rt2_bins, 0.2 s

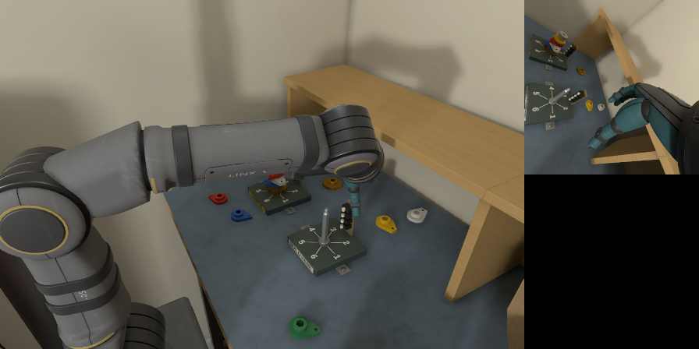R 465 15 228, 22 1 -98, 74 65 17, 72, tips 13 -5 104, 20 78 106, 5 82 105. Base. Camera 125 -338 584, 35 76 -55, 89 -44 -4

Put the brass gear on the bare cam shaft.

0 142 158 119 132 113 132 78 128 130 128 128 128 128 128 123 128 128 128 128
